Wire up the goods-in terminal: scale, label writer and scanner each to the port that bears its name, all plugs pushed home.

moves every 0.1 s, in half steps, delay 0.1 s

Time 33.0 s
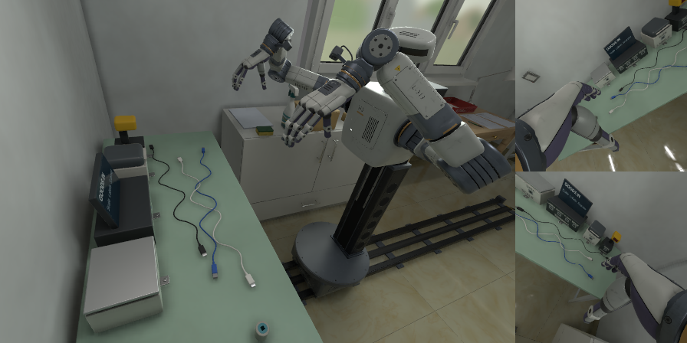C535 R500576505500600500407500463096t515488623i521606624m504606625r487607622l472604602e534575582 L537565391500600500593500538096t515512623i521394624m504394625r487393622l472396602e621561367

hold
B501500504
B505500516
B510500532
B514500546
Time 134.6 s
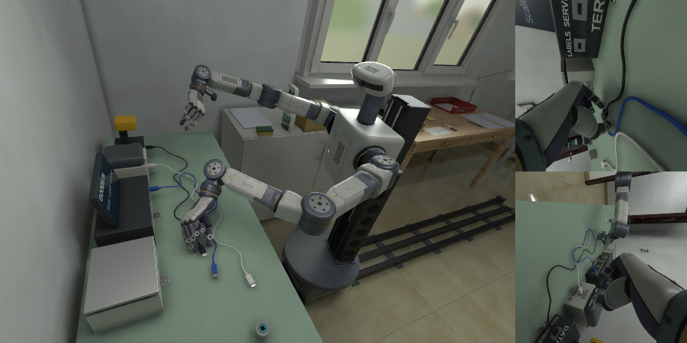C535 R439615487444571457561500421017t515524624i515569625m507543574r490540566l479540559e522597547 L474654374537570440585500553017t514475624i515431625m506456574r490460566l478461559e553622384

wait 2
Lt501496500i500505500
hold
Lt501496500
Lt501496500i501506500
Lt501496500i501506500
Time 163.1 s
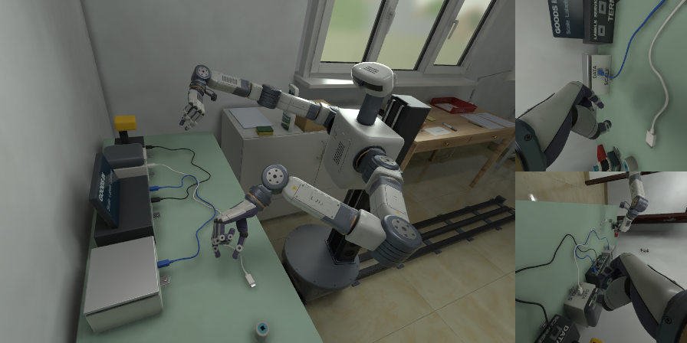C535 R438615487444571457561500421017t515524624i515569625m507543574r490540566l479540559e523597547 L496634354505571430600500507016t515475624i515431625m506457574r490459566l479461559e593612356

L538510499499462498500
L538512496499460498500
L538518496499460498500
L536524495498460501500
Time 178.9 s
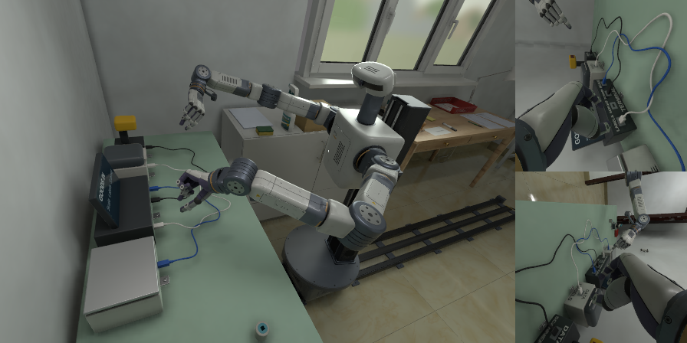C535 R439615487444571457561500421017t515524624i515569625m507543574r490540566l479540559e523597547 L462624389435571473539501408017t515475624i515430626m506457574r490460566l478461559e578609362

L528482510
hold
L503496501
hold
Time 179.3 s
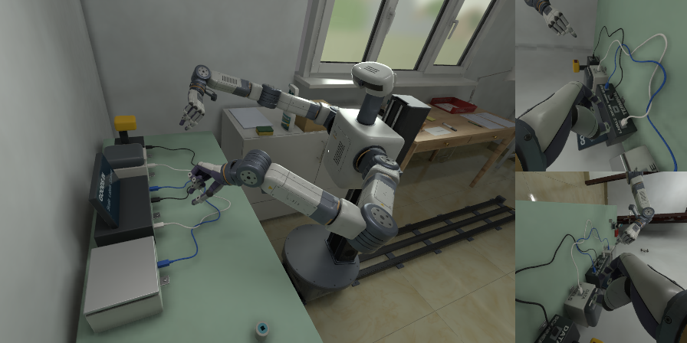C535 R439615487444571457561500421017t515524624i515569625m507543574r490540566l479540559e523597547 L467621391435571473539501408017t515475624i515430626m506457574r490460566l478461559e580609361

hold
hold
hold
hold
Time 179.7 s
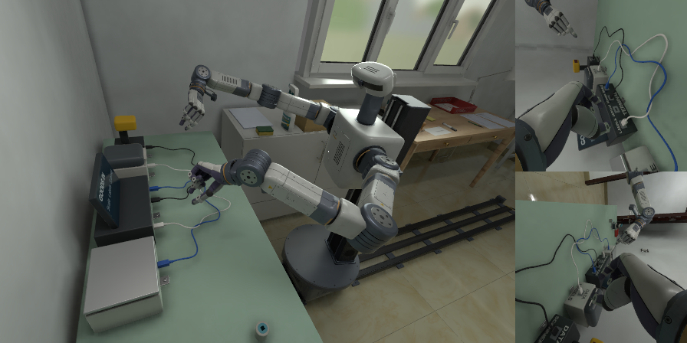C535 R438615487444571457561500421017t515524624i515569625m507543574r490540566l479540559e523597547 L467621391435571473539501408017t515475624i515430626m506457574r490460566l478461559e580609361

hold
hold
hold
hold
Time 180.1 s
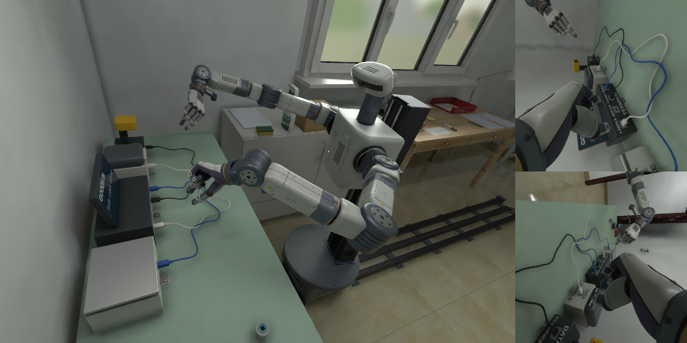C535 R438615487444571457561500421017t515524624i515569625m507543574r490540566l479540559e523597547 L467621391435571473539501408017t515475624i515430626m506457574r490460566l478461559e580609361

done
